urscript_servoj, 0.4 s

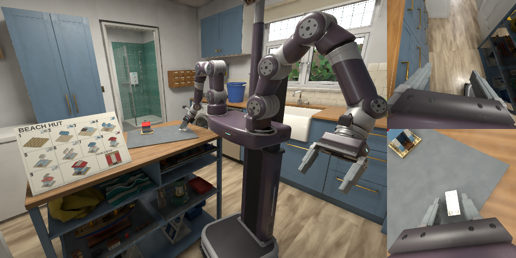R joints 88 0 76 91 125 28 19, 156 -548 42, 40 -45 -80, -76 -64 -2, 48. L joints 100 14 24 113 57 52 34, 155 515 183, 67 3 -74, 1 -100 -3, 94. Torso joints 769. Base. Camera 623 759 464, -37 -88 -31, -91 40 -4
servoj([1.5408, 0.0069, 1.3188, 1.5869, 2.1870, 0.4924, 0.3371]) # right
rq_move(124) # right
servoj([1.7372, 0.2414, 0.4267, 1.9719, 0.9970, 0.9127, 0.6002]) # left
rq_move(0) # left
set_torso([0.769])
set_base([0.000, 0.000, 0.0000])

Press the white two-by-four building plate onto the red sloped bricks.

servoj([1.5259, 0.0570, 1.3528, 1.5141, 2.2262, 0.4979, 0.3099]) # right
servoj([1.7371, 0.2409, 0.4271, 1.9724, 0.9978, 0.9121, 0.5993]) # left
set_base([0.000, 0.000, 0.0001])
